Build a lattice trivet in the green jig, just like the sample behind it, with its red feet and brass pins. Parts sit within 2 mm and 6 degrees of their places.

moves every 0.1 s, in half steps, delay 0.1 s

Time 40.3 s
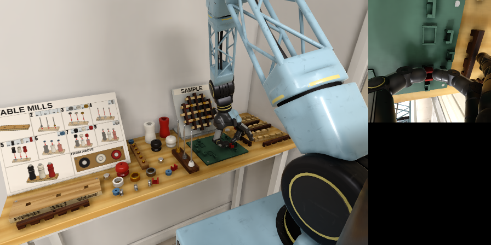C526 R550631458522597504588479543009t500482657i530595676m500515660r470595676e525468390

hold
hold
hold
hold
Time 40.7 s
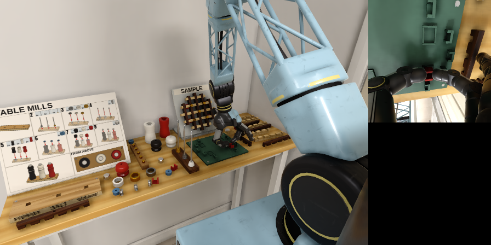C526 R550631458522597504588479543009t500482657i530595676m500515661r470595676e525468390

hold
Rt500502499m500495497
R502500499t500501500m500499500
Rt500499500m500501500
hold
Rt500498500m500502500
Rt500498500m500502500
Rt500497500i500502499m500503500r500502499
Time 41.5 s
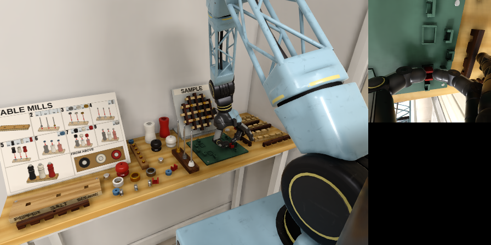C526 R550631458522598504588479543013t500481658i530595676m500516661r470595676e525468390

Rt500498500i500512494m500503500r500512494
Rt500499500i500520489r500520489
Rr500520488
Ri500515490r500516489
Ri500511491m500500499r500511491
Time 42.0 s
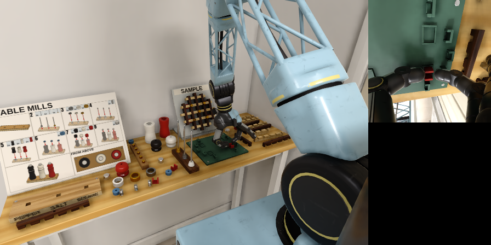C526 R550631458522597504588479543016t500479657i530614666m500519661r470615665e525468390

Ri500509493r500507494
Ri500506495
Rr500505496
R500492500t500499500m500501500
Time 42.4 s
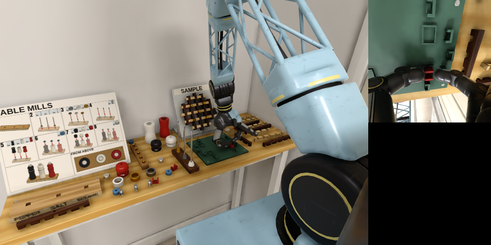C526 R550631458522597504588479543016t500479657i530625657m500519660r470621660e525468390

R500478500i500502498r500503497
R499456498501494502500
R497430497501484502500
R495414491501474502500
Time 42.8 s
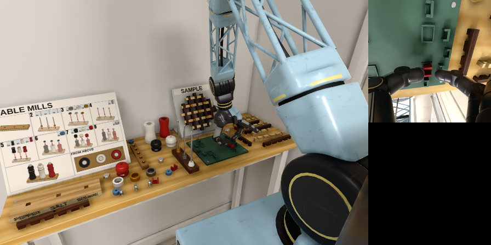C526 R550626458521598505587479544018t500478657i530622659m500519660r470625657e526465387

R492412485500466500500
R489418481500464500500
R483422472500462500500
R477428464500462503500
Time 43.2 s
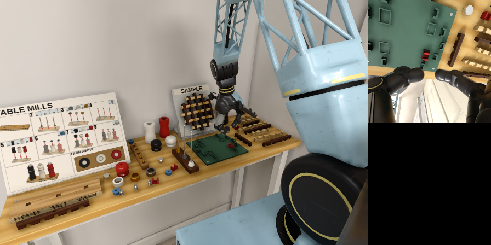C526 R548609455519598510575479563018t500478658i530623659m500520660r470625657e533453373

R469438453500462503500
R465450445498462501500
R456464437498460501500
R453478434498462501500
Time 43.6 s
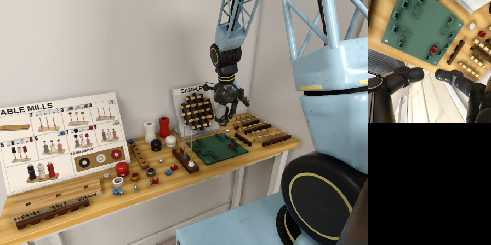C526 R541594444513598516551479583018t500478658i530623659m500520660r470625657e542442352

R454490432498462501500
R451498431497462503500
R448500434498462504500
R443500438498462504500
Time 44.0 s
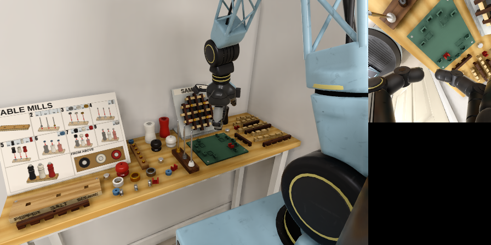C526 R531592430507598519525480595018t500478658i530623659m500520660r470625657e546438341

R439500442498462501500
R433500444498462501500
R423500445497464503500
R414500447497472503500
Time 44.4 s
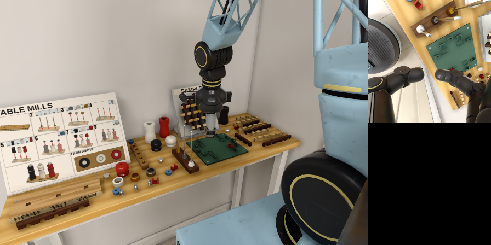C526 R519592419502598520501480598018t500478658i530623659m500520660r470625657e547436335

R403500452497484503500
R395504459
R392512464
R396532472
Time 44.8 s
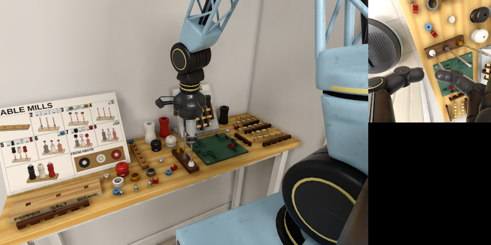C526 R497593407498598518488482598018t500478658i530623659m500520660r470625657e541437334

R408556477
R428580481
R448596487
R467604492
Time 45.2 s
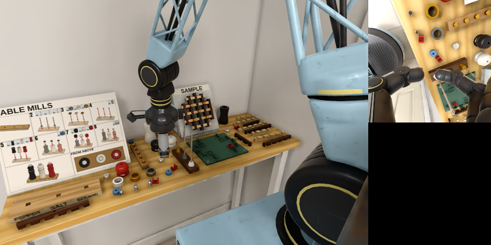C526 R479606403499598518488482598018t500478658i530623659m500520660r470625657e523444345

R482604495
R492590497
R499566498
R503538500
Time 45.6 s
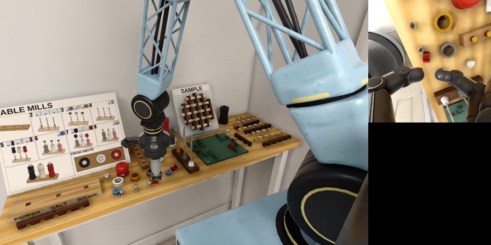C526 R475624402499598518488482598018t500478658i530623659m500520660r470625657e509451352

R504516502
hold
hold
R498506501
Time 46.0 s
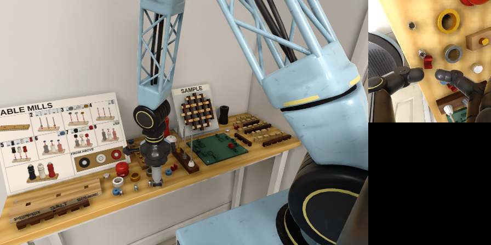C526 R475629402498598518488482598018t500478658i530623659m500520660r470625657e505454354

R498516501500502500500
R498522501
R500520500500502500500
R500510500
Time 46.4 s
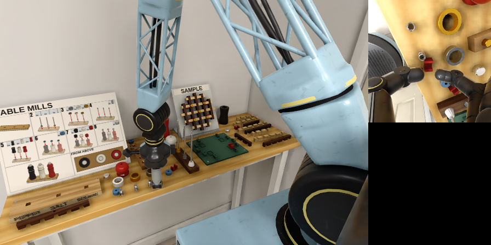C526 R475632402498598518489482598018t500478658i530623659m500520660r470625657e502456355

hold
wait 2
Rt500504500i500502498m500497500
Rt500505500m500495500
hold
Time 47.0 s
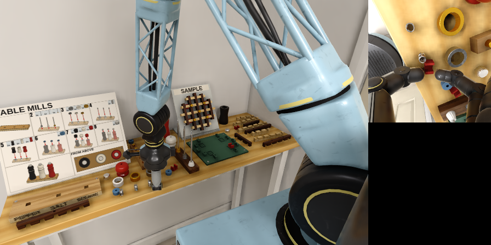C526 R474633402498598518490482598016t500480657i530622659m500518660r470625657e501457356

Rt500504500m500495500
R502502499t500499500m500499500
Rt500500499i500501499m500496498r500498502
Rt500501498i500499501r500493506
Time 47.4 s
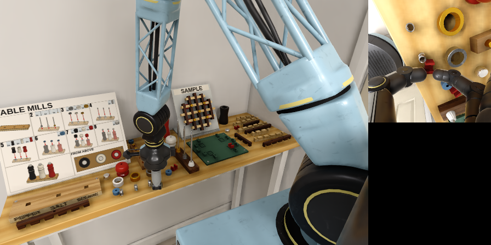C526 R475633402498598518490482598010t500482658i530622660m500516660r470625657e501457356

Rt500503499i500497502m500495498
Ri500497503r500492506
R501500502i500497502r500493505
Ri500495504r500493505
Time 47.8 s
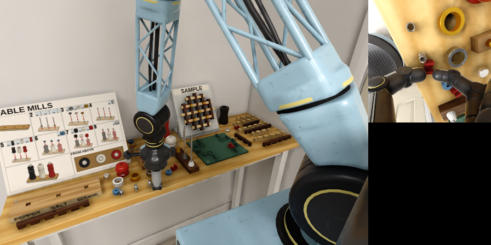C526 R475633402498598518490482598010t500482657i530619662m500515660r470618663e501457356

Rr500494504
Ri500494504m500495498r500495504
Rt500504498m500494497r500494504
R500494500i500495503m500493497r500493504
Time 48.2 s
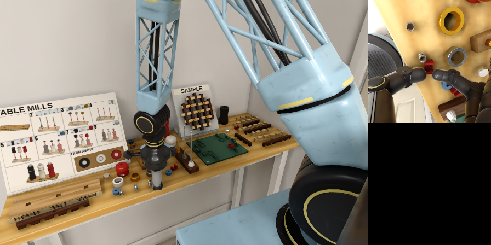C526 R475633402498598518490482598009t500482658i530614666m500515660r470611668e501457356

R500478500t500505498i500493504r500495503
R500452500501494502500t500505497i500492505m500492496r500494503
R503426500500484500500t500506497i500492505r500493503
R505412503500474500500i500492504m500491496r500494503
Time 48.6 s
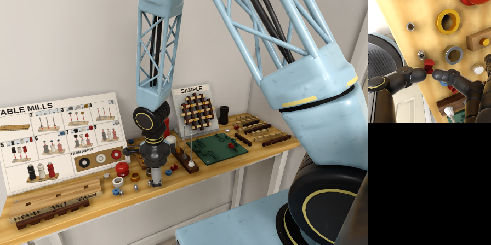C526 R475629402497598518488481598009t500482658i530606671m500515660r470604672e505454354

R508412506500464500500i500494503r500494503e594454474
R509418508500458500500e581460469
R511422509500458500500i500496502r500497502e573466465
R511424512499458498500e566472463
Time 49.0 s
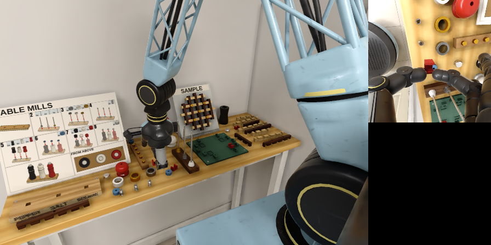C526 R476608403492598517461481590009t500482658i530598675m500515660r470596676e528442345

R515426514499458498500e563476466
R517428517500460500500
R523430520500460500500
R530430525499456498500
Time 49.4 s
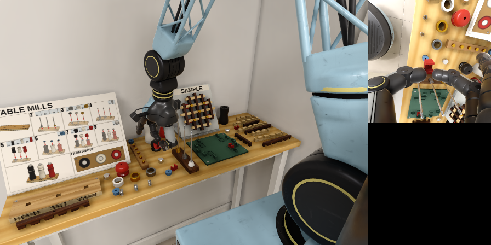C526 R479593406487598515436481575009t500482658i530595676m500515660r470595676e541438338

R535430531499454498500
R543438537500456500500
R548446543500456500500
R558458551499454498500
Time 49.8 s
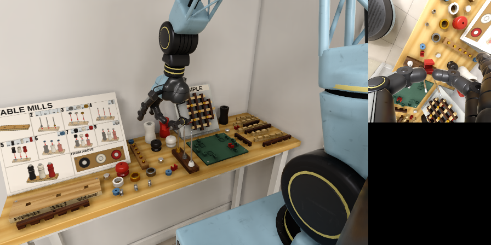C526 R486580411484598510417481553009t500482658i530595676m500515660r470595676e548436333

R563470557499452498500
R568484560499450498500
R570494561499450498500
R571498563500450500500
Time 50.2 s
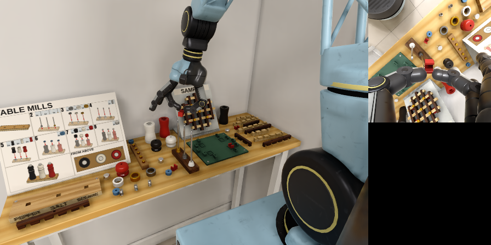C526 R499573423482598504404481521009t500483658i530595676m500514660r470595676e551436336

R571502563502452499500
R570502561502452499500
R568508560500452497500
R567524558499454498500
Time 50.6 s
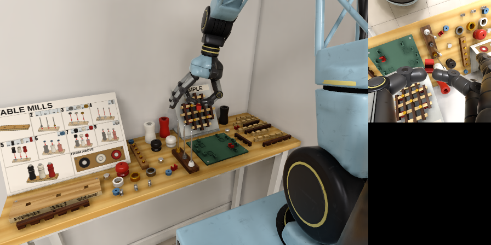C526 R515573437481598496404481481009t500483658i530595676m500514660r470595676e555440350

R560544554500460500500
R537574534502474499500
R512600511502488499500
R497610500
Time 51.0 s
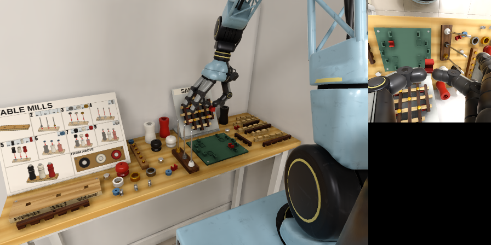C526 R525585446483598491411481458009t500483658i530595676m500514660r470595676e558446366

R499612498
R502612499
R499610498
R499604498
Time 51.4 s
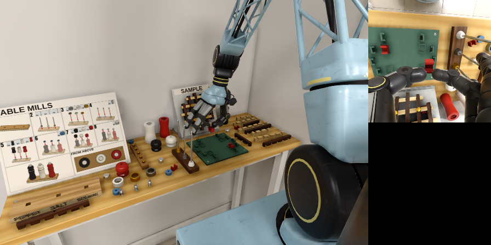C526 R525606446483598491412481457009t500483658i530595676m500514660r470595676e558453377

R499594498e490544559
R499570498
R499546498
R502520499
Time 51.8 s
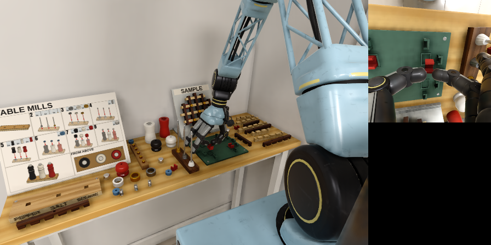C526 R525626446483598491412481457009t500483658i530595676m500514660r470595677e557462390

R502506499
hold
hold
Ri500506497r500505497
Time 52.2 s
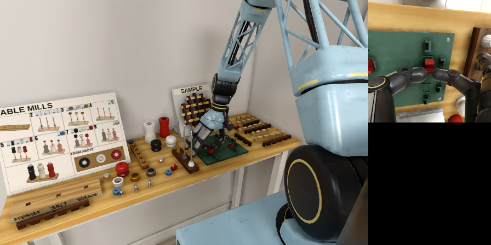C526 R525628446483598491412481457009t500483658i530595676m500514660r470595676e557463392

Rr500506497
Ri500506497r500506497
Ri500506497r500506497
Ri500506497r500506497
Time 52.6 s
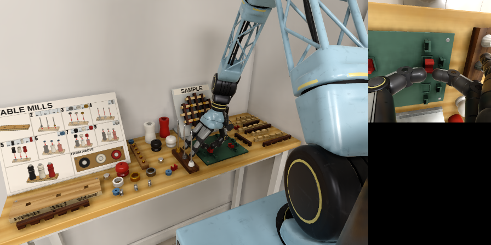C526 R525628446483598491411481457009t500483658i530602673m500514660r470602673e557463392

Ri500506497r500506497
Ri500506496r500506496
Ri500506496r500506496
hold
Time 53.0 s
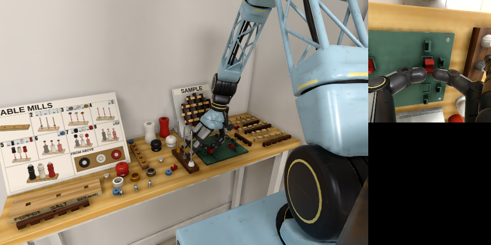C526 R525628446483598491411481457009t500483658i530608670m500514660r470608670e557463392

hold
R501500502
R504502502498500501500
R505504503
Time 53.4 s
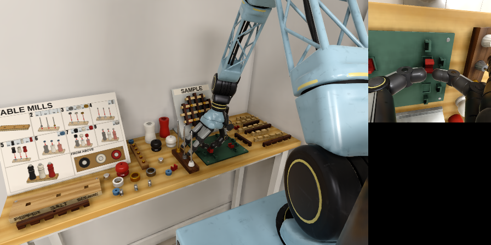C526 R525628446483598491412481457009t500483658i530611667m500514660r470611667e557463392

R504506502498500501500
R500506500
R500506500
R500508500
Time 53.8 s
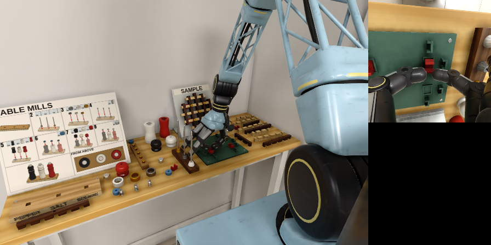C526 R526630446483598490412480458009t500483658i530611667m500514660r470611667e558464393

R500508500
R500506500
R500500500
hold
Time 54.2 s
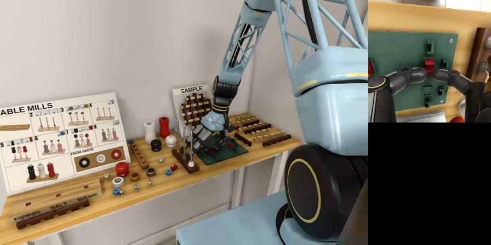C526 R526631446483598490412480458009t500483658i530611667m500514660r470611667e558465394

hold
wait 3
Ri500505496r500505496
Rt500502499i500503498m500496498r500503498
Rt500499500i500499501m500499500r500499501
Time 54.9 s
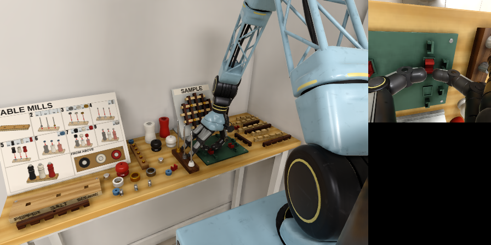C526 R526631446483598490412480458009t500483658i530612667m500514660r470612667e558465394

Ri500497502m500501500r500497502
Rt500499500
Rt500498500m500502500
Rt500497500i500505496m500504500r500506496
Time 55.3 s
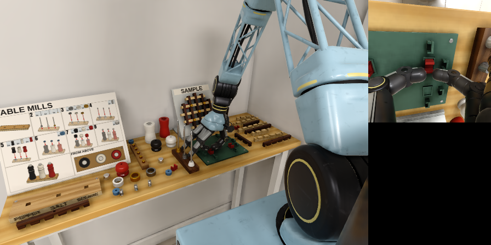C526 R526631446483598490412480458010t500482658i530611667m500515660r470611667e558465394

Ri500509493r500509493
Ri500511492r500510492
Ri500508494r500508494
Ri500505496
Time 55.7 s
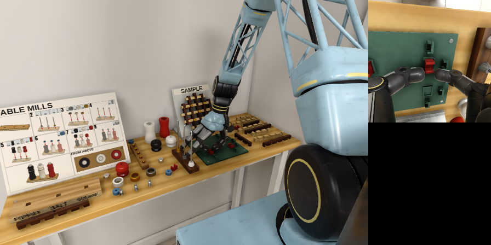C526 R526631446483598490412480458016t500479658i530621660m500518660r470620661e558465394

Rr500503497
Ri500503497
Rr500501499
Ri500504496
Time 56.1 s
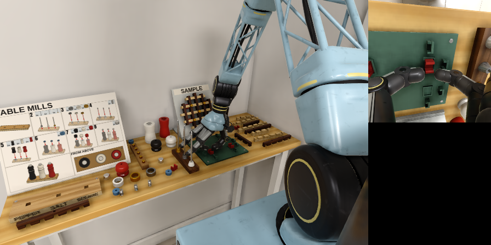C526 R526631446483598490412480458016t500479658i530622660m500519661r470624657e558465394

Ri500504496
R500490500t500499500m500501499
R500474500i500503497
R502448499m500501500
R502422499
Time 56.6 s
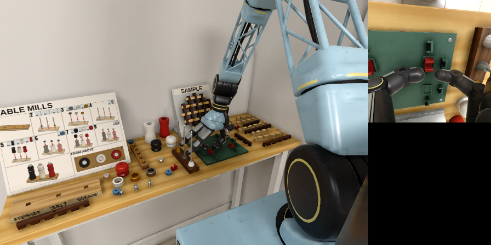C526 R526628446483598490412480458017t500479658i530622660m500519660r470625657e558464392

R500402500
R499390498i500503497
R499386498
R500386500
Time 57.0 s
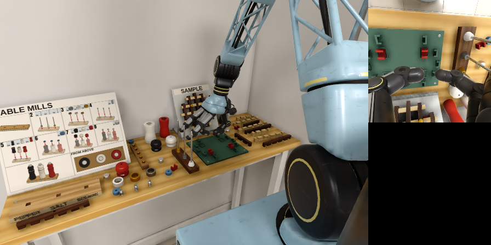C526 R526609446483598491412480458018t500478658i530621661m500520660r470624657e559454379

R488398492499508498500i500503497
R470416481499524498500
R451444466500540497500i500503497
R439470455500550497500i500503497
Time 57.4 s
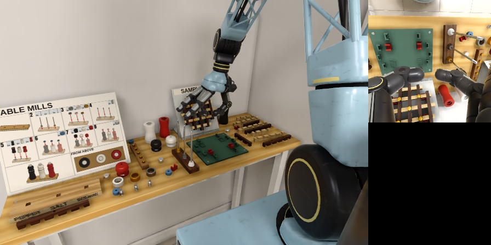C526 R523588444483598493408481464018t500478657i530619662m500520660r470624657e558445364

R432490450499556496500i500506495
R431496451500558494500
R432498453500556494500
R435498453499552496500
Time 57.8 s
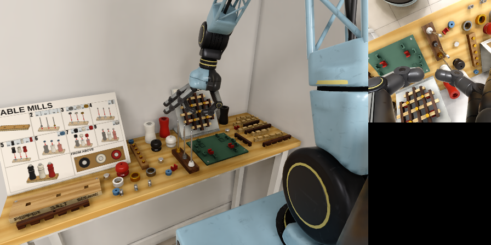C526 R508584434485599501401485508018t500478657i530623659m500520660r470624657e549440350

R438502456499552496500
R438506456499552496500
R438512456497552497500
R440530459499550498500
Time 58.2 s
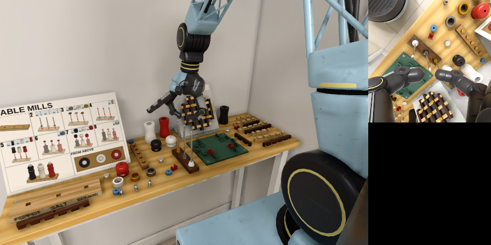C526 R495584424490599505412489545018t500478657i530624657m500520660r470624657e543439345

R451556466497542497500
R473584481499524498500
R490604495
R503612500
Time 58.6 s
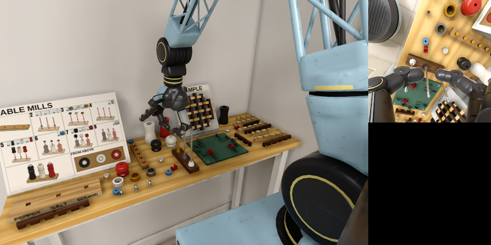C526 R487595418494600506425491566018t500478657i530624657m500520660r470624657e536442349

R503612500
R501606502
R503594500
R503568500
